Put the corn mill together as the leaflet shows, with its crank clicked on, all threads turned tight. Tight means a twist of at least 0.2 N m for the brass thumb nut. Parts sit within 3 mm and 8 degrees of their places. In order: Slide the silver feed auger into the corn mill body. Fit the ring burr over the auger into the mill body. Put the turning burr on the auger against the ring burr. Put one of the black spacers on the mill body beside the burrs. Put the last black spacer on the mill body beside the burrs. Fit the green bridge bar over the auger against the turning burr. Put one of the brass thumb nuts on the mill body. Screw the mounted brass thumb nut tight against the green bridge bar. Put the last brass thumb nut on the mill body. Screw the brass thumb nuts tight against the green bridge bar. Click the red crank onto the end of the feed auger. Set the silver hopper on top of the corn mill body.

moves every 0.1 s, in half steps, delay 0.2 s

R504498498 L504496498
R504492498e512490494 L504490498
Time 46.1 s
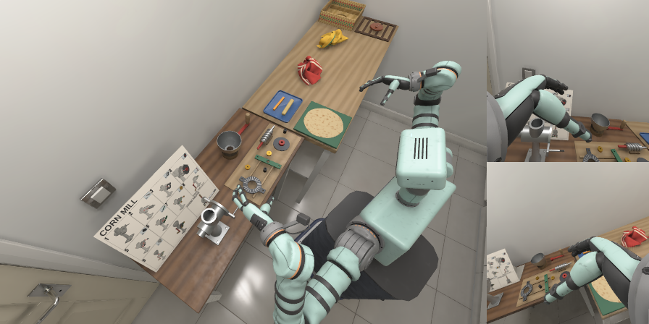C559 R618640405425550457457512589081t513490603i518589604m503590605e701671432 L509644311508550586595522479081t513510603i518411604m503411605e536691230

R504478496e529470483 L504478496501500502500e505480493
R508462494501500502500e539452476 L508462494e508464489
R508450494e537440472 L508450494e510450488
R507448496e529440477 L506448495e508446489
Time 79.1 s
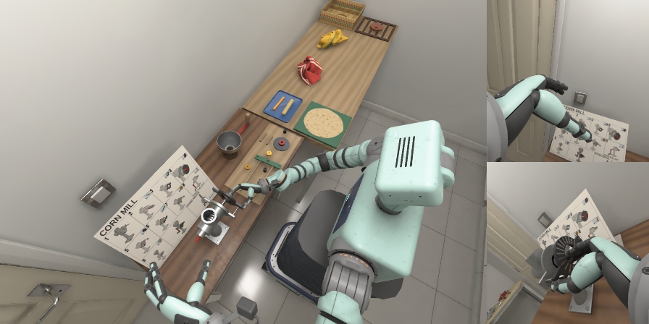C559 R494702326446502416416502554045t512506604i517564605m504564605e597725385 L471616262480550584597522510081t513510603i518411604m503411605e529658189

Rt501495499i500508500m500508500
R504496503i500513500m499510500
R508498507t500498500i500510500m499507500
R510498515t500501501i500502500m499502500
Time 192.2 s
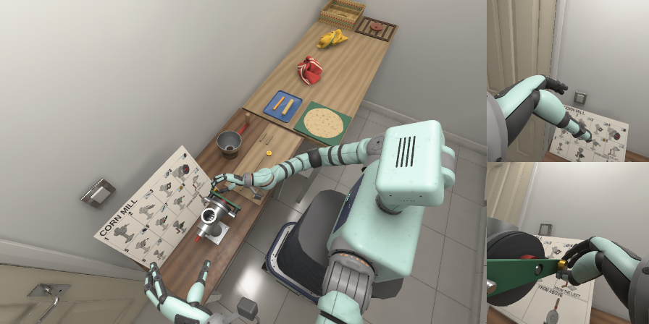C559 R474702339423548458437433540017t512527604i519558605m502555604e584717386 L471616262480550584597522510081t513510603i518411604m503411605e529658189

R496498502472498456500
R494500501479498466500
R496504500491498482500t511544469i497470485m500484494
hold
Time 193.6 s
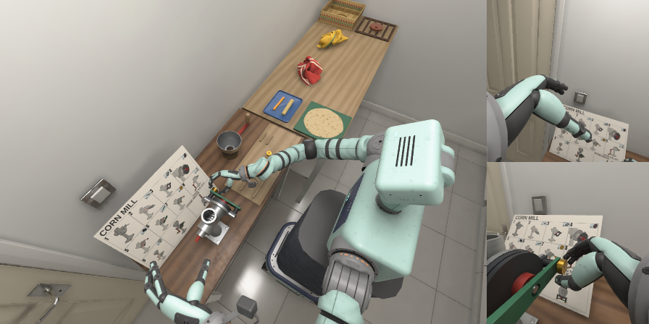C559 R474702340443561445419470551039t512515604i518566605m504566605e576707391 L471616262480550584597522510081t513510603i518411604m503411605e529658189

Rt499504500i500498500
Rt499504500
R504496505
R506496508
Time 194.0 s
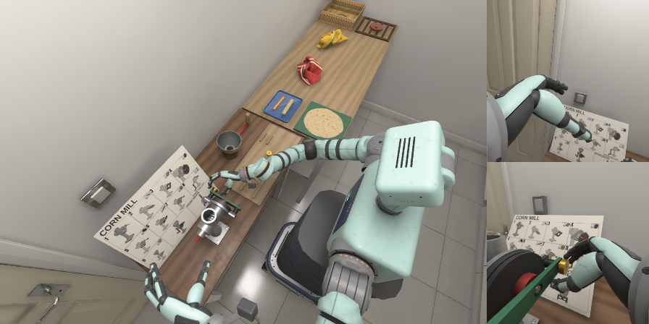C559 R474702339443561446419470551044t513510604i518567605m504567605e576707391 L471616262480550584597522510081t513510603i518411604m503411605e529658189

R510498511
R511498513
R510496511
hold
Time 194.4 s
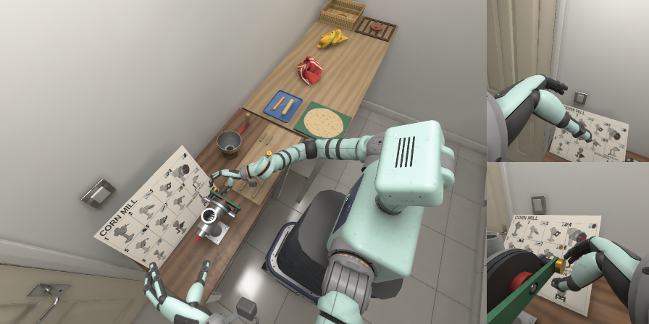C559 R475702341443561446419470551042t513512604i518567606m504567605e577707392 L471616262480550584597522510081t513510603i518411604m503411605e529658189

hold
hold
R501498497503500505500t500502500i500497500m500497500
R497496495505500511500t500505500i500495500m500495500
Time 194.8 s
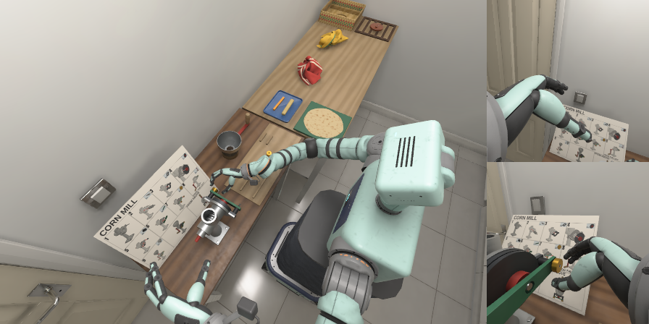C559 R476702342443561446419470551042t513512604i518567606m504567605e578708393 L471616262480550584597522510081t513510603i518411604m503411605e529658189

R496496491509500514500i500495500m500495500
R495496489511500517500t500504500i500494500m500495500e498504492
R496496491511500517500t500504500i500494500m500495500e499504494
R497496495508500512500t500504500i500494500m500495500e500506491
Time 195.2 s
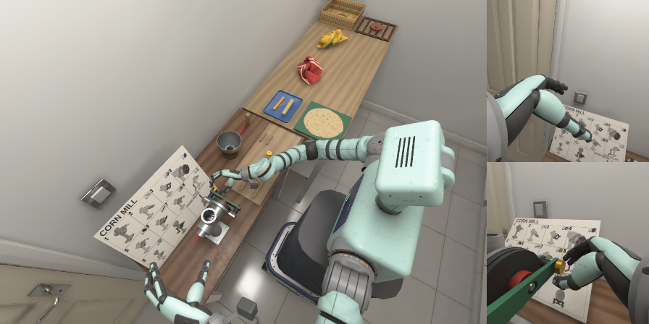C559 R474702340438559449422461549034t513516604i518562606m504562605e578709391 L471616262480550584597522510081t513510603i518411604m503411605e529658189

R501498497504500507500t500504500i500494500m500495500
Rt500504500i500499500m500495500
Rt499504500m500495500
Rt499500500i500497499m500499500
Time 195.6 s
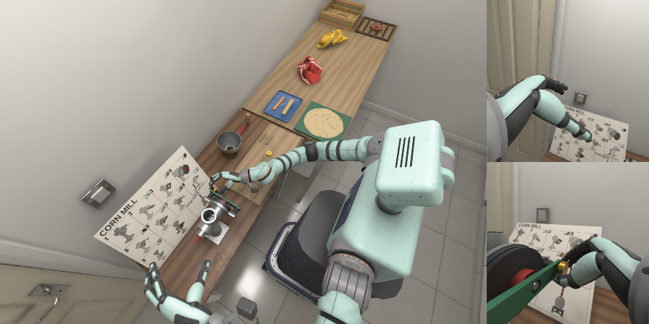C559 R473702339433557452426453547024t513520605i518557606m504556605e579710390 L471616262480550584597522510081t513510603i518411604m503411605e529658189

Rt501518494i499484495m500494497
R502496499498500496500t504535483i499472488m500487493
R501496502491500486500t507546471i499465481m501483491
R501494502484500477500t507544472
R500494504482500471500m501483492
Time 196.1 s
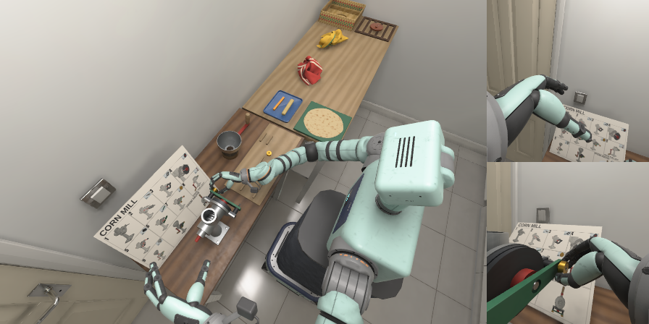C559 R473702339434557451425454547020t513523604i517556605m503554605e578710390 L471616262480550584597522510081t513510603i518411604m503411605e529658189

R500494504481500469500
R503494505481500469500t508540477i498471485m499485493
R503494505481500469500t509538479i498474487m499487494e478468506
R503494505482500471500t511541475i498471485m499485493
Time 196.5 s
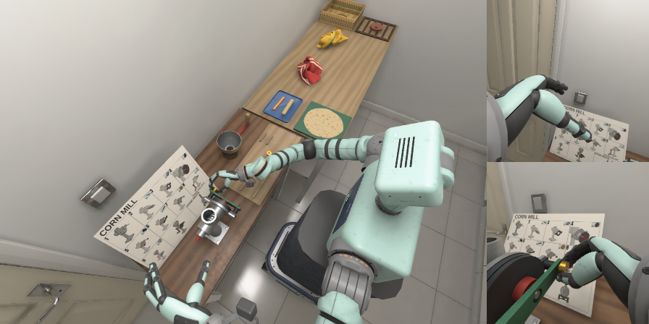C559 R473702339446562443418477552018t510523604i518553605m505553604e575705391 L471616262480550584597522510081t513510603i518411604m503411605e529658189

R504492505486500476500t512545470i497469483m500484492
R506492504491500486500m500485493
R506490504t514544471
hold
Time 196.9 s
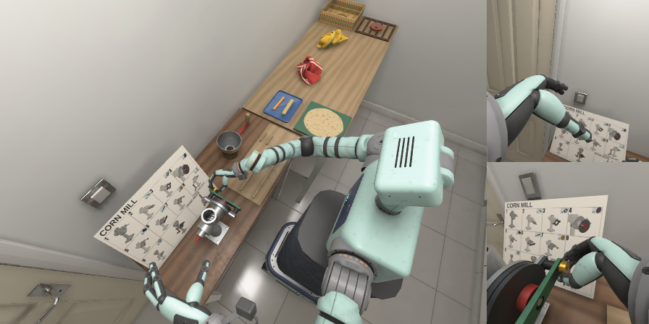C559 R472702339460564435415501553016t508524604i519553605m504552604e571700391 L471616262480550584597522510081t513510603i518411604m503411605e529658189

hold
R505492506493498486500
R504492507484498472500e478462511
R502490508481500469500t515544470i497468482e475450517
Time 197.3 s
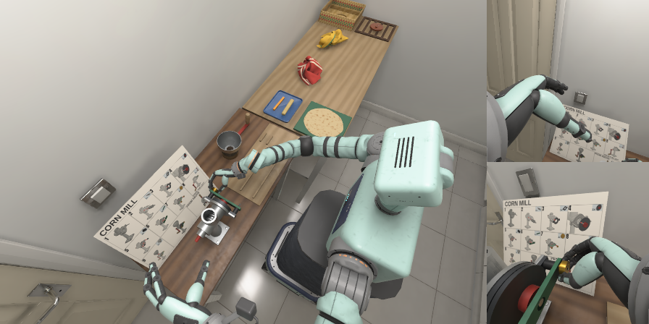C559 R472702339460564434416503554015t508524603i519553605m503552604e571700391 L471616262480550584597522510081t513510603i518411604m503411605e529658189

R502488508482500471500e478454509
R504488507489500481500
hold
R505488506498498496500t517544469m501488494
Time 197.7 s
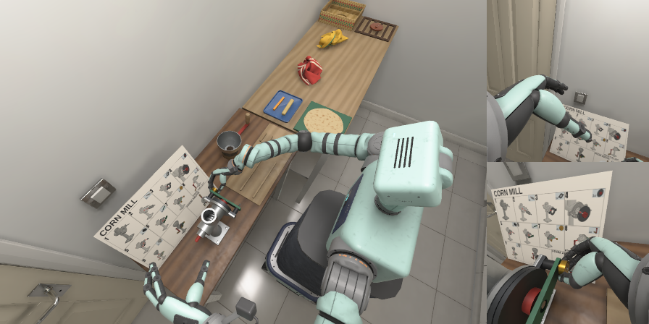C559 R472703339473562426419527552014t508525603i519552605m503550604e567693393 L471616262480550584597522510081t513510603i518411604m503411605e529658189

hold
hold
Rt515539478i497475488m500491495
Rt505514496i499491497m500497498
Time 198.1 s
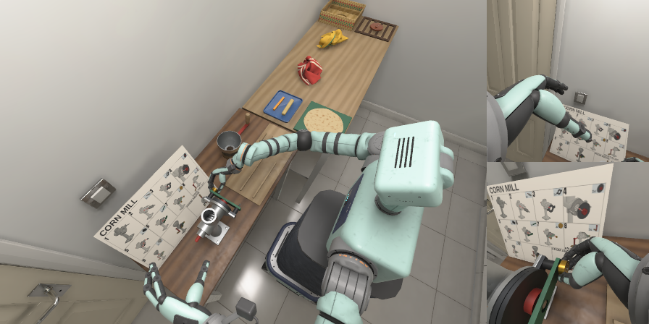C559 R472703339475561425420531551015t508524604i519552605m504550604e566692393 L471616262480550584597522510081t513510603i518411604m503411605e529658189

Rt499500500i500501500m500501500
Rt500499500
Rt501499500i499501500m500500499
Rt501499499i500501499m500500499
Rt502494499i500504499m500503499
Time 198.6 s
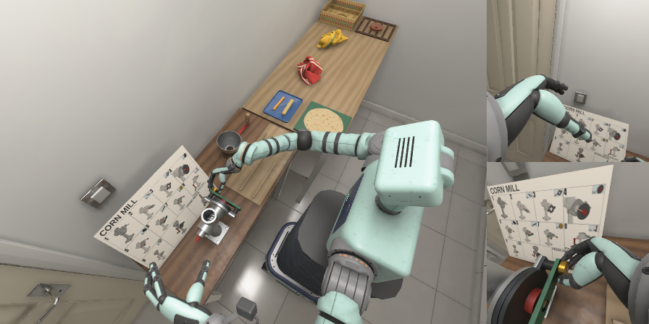C559 R473702339476561425420531551021t507522604i520555605m503554605e566691393 L471616262480550584597522510081t513510603i518411604m503411605e529658189

Rt504490500i499511500m501511500
R503496501t504491501i498512500m501512500
Rt503496501i498506500m501508500
R502498499502500504500t502500500i499500500m500502500
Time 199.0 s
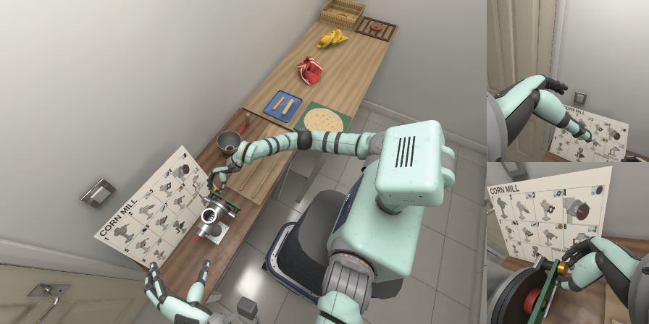C559 R473702340476561425420531551034t510515604i519563605m503561605e566691393 L471616262480550584597522510081t513510603i518411604m503411605e529658189

R504496500509500514500t501502500m500499500
R506496499518500529500
R508496498527500547500
R510496497535500559500
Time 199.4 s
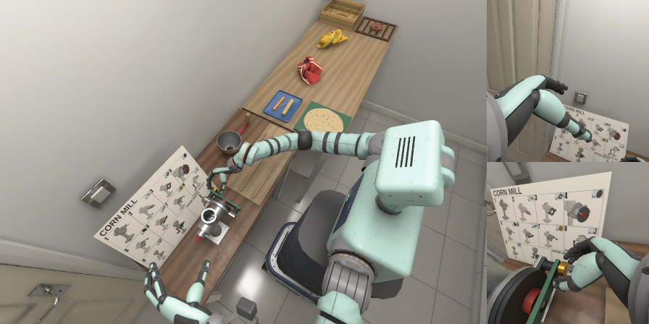C559 R473702340472563428418523552039t512513604i518565605m504565605e567692393 L471616262480550584597522510081t513510603i518411604m503411605e529658189

R511498495540500563500
R509500496540500565500
R509500496539500566500e539556483
R509500496538500564500
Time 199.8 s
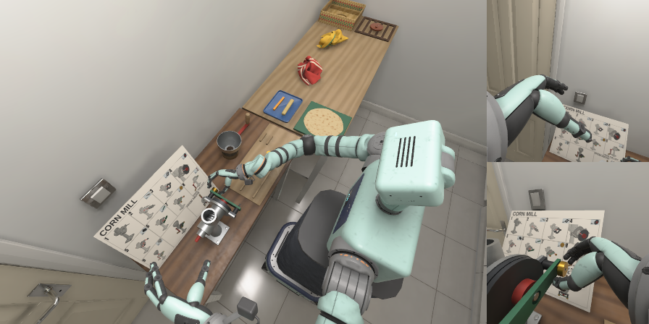C559 R473702340444562445419472551038t512514604i518565605m504565605e574702394 L471616262480550584597522510081t513510603i518411604m503411605e529658189

R507502496532500551500
R505502497523500538500
R504500498512500521500
R504498500
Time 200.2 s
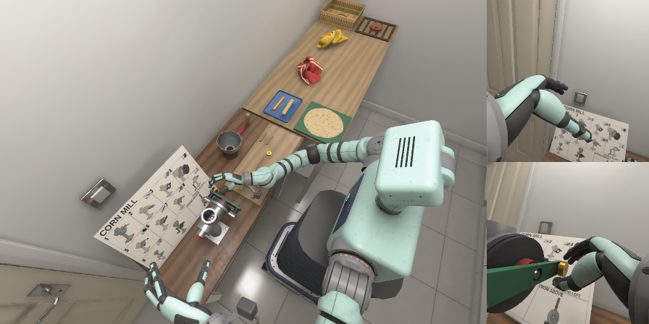C559 R473702339421546459439430538038t512514604i518565605m504565605e582714389 L471616262480550584597522510081t513510603i518411604m503411605e529658189

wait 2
Rt500502500i500498500m500498500
Rt500504500i500496500m500496500
Ri500496500
Rt500504500i500495500m500496500
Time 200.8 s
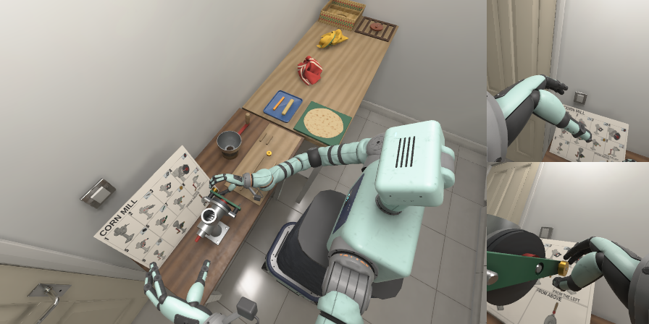C559 R473702339419543461443426536038t512514604i518565605m504565605e584717386 L471616262480550584597522510081t513510603i518411604m503411605e529658189

Rt500503500i500496500m500496500
Rt500503500i500496500m500496500
Rt500504500i500496500m500496500
Ri500496500m500496500
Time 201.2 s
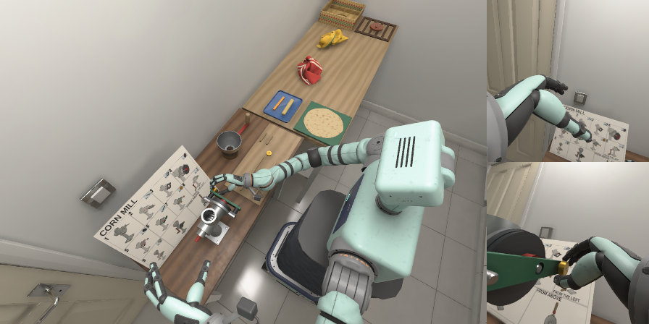C559 R473702339419543461443426536028t512518604i518559605m504560605e584717386 L471616262480550584597522510081t513510603i518411604m503411605e529658189

Rt500504500i500501500m500496500
Rt501500500i500499500m500501500
Rt501510498i500492498m500498499
Rt502521493i499484495m500494497
Rt503528489i499480493m500490496
Rt503526489
Rt503527489i499480493m500490497
hold
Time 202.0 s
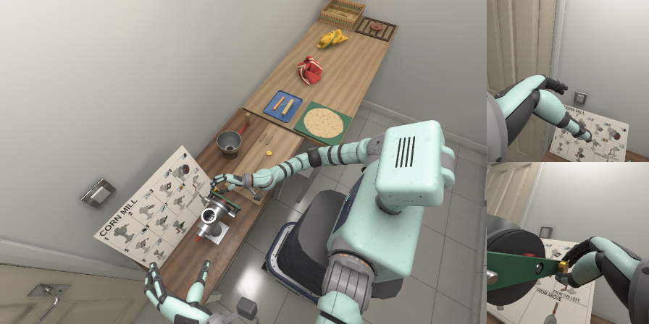C559 R473702339419543461443426536019t513524604i518556605m503555604e584717386 L471616262480550584597522510081t513510603i518411604m503411605e529658189

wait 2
R503496501498500496500
R501494502489500483500
R499494503477500467500e474462528
R500494504474500459500
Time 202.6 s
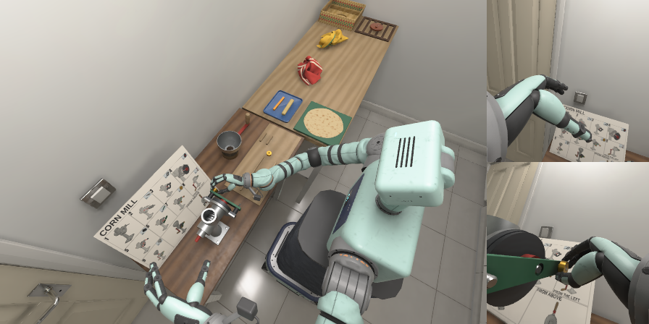C559 R473702339420545460441428537019t512523604i517556605m503555605e584716386 L471616262480550584597522510081t513510603i518411604m503411605e529658189

R498496505475500457500
R497496504474500455500
R499496503472498456500e469458515
R502492504472498456500t508528488i499482493m501495497
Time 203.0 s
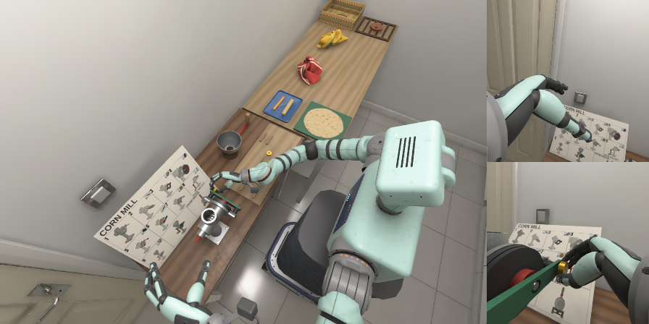C559 R473702339435558450424457549019t509522604i518555605m503553605e578708391 L471616262480550584597522510081t513510603i518411604m503411605e529658189

R505490506475500459500
R507486505485500474500
Rt511526489m500495498
hold
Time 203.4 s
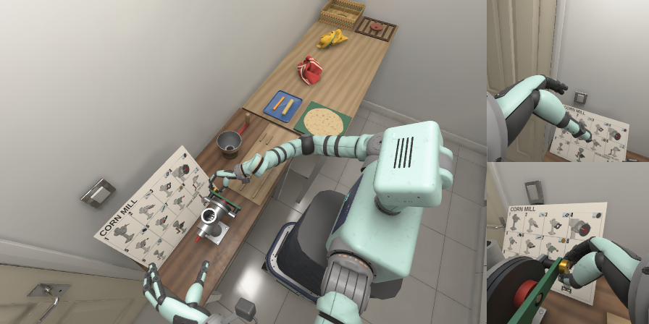C559 R472703339454564438416491553015t507525603i518554605m504552603e572701394 L470616262480550584597522510081t513510603i518411604m503411605e529658189

hold
Rt510520493i499487495m500497499
Rt503507499i500495499m500499500
Rt500499500i500501500m500501500
R507488505t500499500i500501500
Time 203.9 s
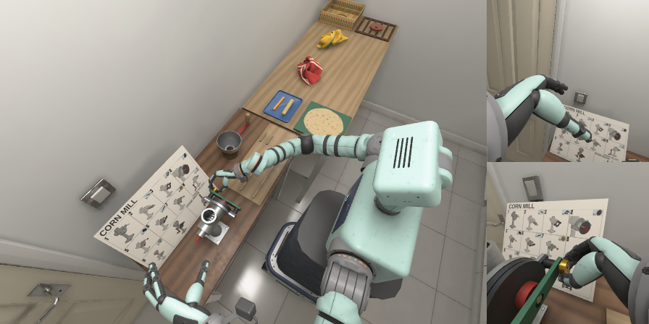C559 R472703339456565438415493553016t507525603i517554605m503552604e572700394 L470616262480550584597522510081t513510603i518411604m503411605e529658189

Rt500499499i500501499m500501499
Rt500499499i500500499m500501499
Rt501494500i500504500m500505500
Rt504488500i500511500m501512500
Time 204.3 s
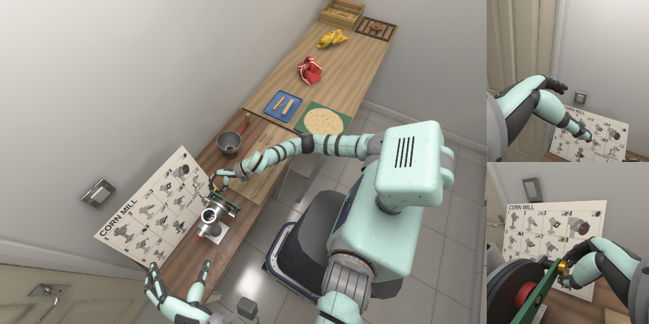C559 R473702340456565438415493553022t507522604i518558605m503556604e572699394 L471616262480550584597522510081t513510603i518411604m503411605e529658189

Rt505483500i500517500m501519500
Rt504487501i500512500m500514501
Rt502493501m500507501
hold
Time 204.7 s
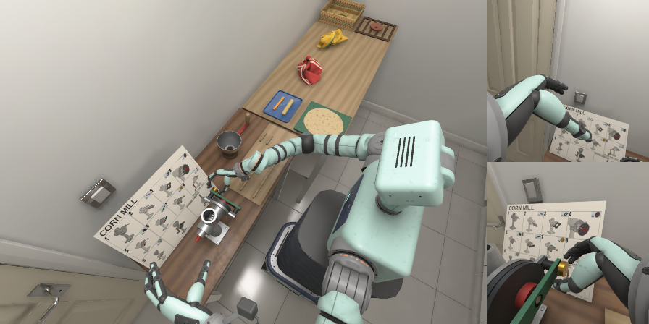C559 R473702340456564438416493553049t511509604i518570605m504570605e571699394 L471616262480550584597522510081t513510603i518411604m503411605e529658189

Rt501500500
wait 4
R508496507
R514496515
R524498531502496499500
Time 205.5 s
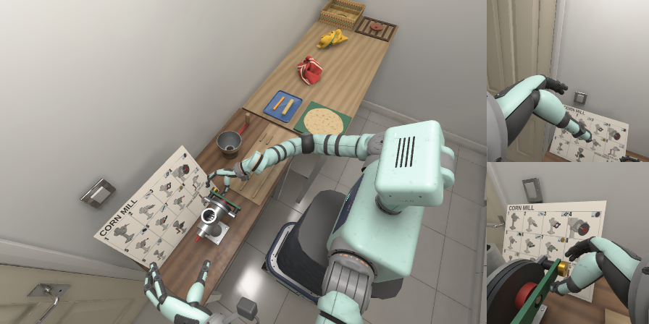C559 R473702340456564438416493553056t512505604i518573605m504574606e571699394 L471616262480550584597522510081t513510603i518411604m503411605e529658189

R535502545506492499500
R550506558513482498500e543480566
R563510570520472495500
R573516578526462494500
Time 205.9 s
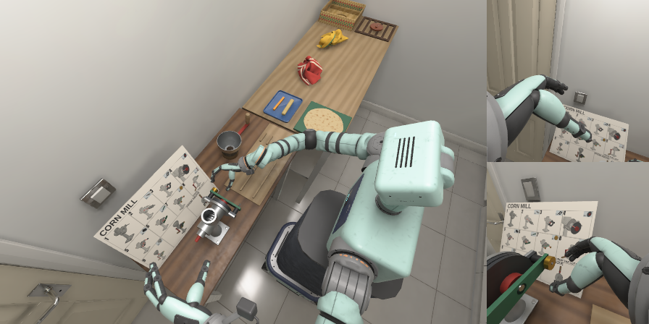C559 R479703347459567438413492549056t513505604i518573605m504574606e576700400 L471616262480550584597522510081t513510603i518411604m503411605e529658189

R581520579530456492500
R581520579532452493500
R579520575533450495500
R573520571532450498500e554468538
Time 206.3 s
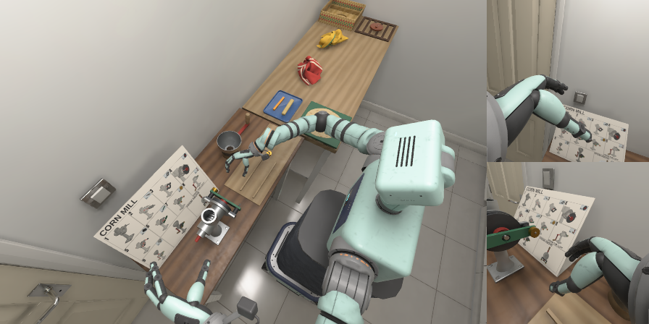C559 R495707364479580444403489520056t513505604i518573605m504574606e589690418 L471616262480550584597522510081t513510603i518411604m503411605e529658189

R564518567530448501500
R557520563527446505500
R554520561526446507500
R552520557524446508500
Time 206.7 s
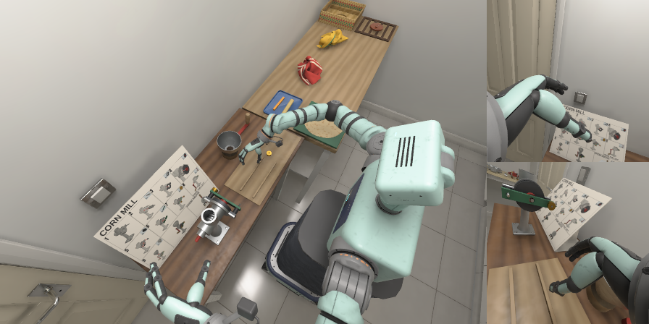C559 R511713379497592460403488480056t513505604i518573605m504574606e602683427 L471616262480550584597522510081t513510603i518411604m503411605e529658189

R551518555524446508500
R552520557524446508500
R551520555524446508500
R548524552524448508500
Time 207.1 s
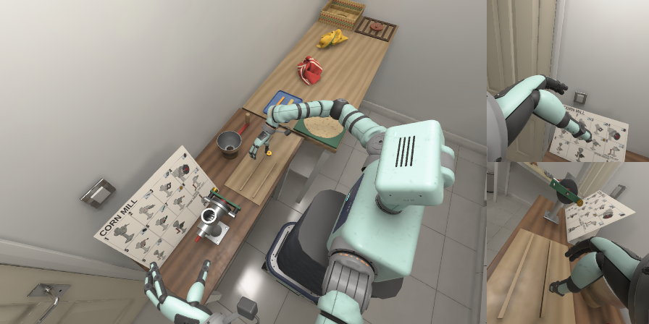C559 R522718392503598478420489441056t513505604i518573605m504574606e609683429 L471616262480550584597522510081t513510603i518411604m503411605e529658189

R544528550521452507500
R536530538516462506500
R527532527513474505500
R516528514508486503500
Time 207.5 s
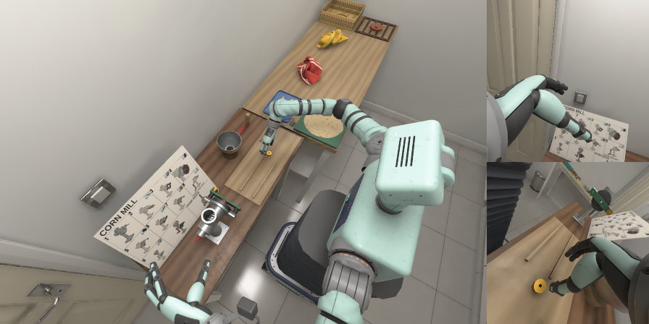C559 R531724404501600495447496415056t513505604i518573605m504574606e613683430 L471616262480550584597522510081t513510603i518411604m503411605e529658189

R507518505
R504508500502498499500
hold
R502498499
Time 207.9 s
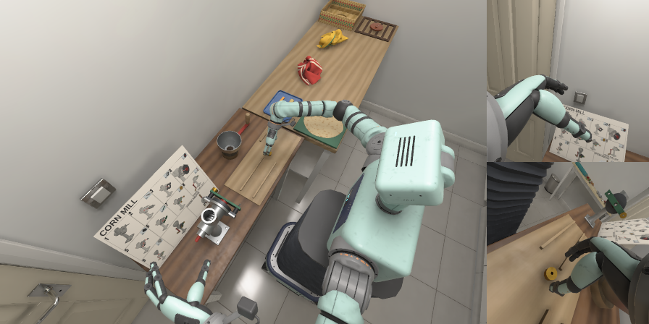C559 R534729407500600499455499411056t513505604i518573605m504574606e614685429 L471616262480550584597522510081t513510603i518411604m503411605e529658189

hold
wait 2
R503518501t500506500i500494500m500494500
R503540501t500512500i500488500m500489500
R503542501t500513500i500488500m500488500
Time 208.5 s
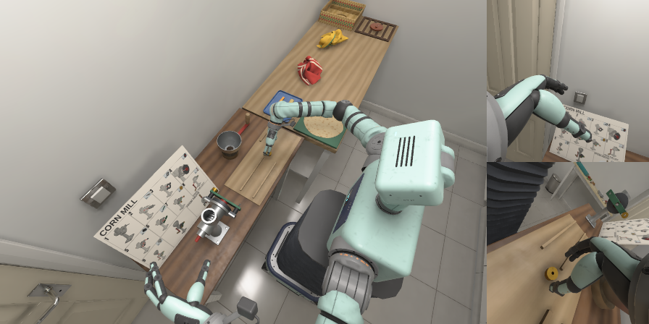C559 R534730407500600500455500410056t513505604i518573605m504574606e614685429 L471616262480550584597522510081t513510603i518411604m503411605e529658189

R502534499t500512500i500488500m500488500
R502520499t500510500m500494500
R503506501t500507500m500494500
Rt500503500i500496500m500496500
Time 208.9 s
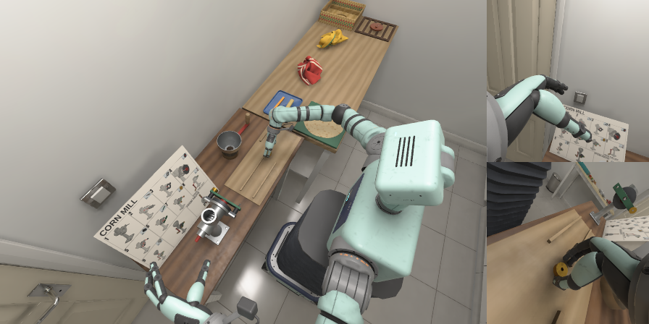C559 R534738407500600500455500410031t513517604i518561605m504561606e614690427 L471616262480550584597522510081t513510603i518411604m503411605e529658189

Ri500497499m500498499
R502498499t501507498i500493498m500498498
Rt502514496i499490497m500496498
Rt502515495
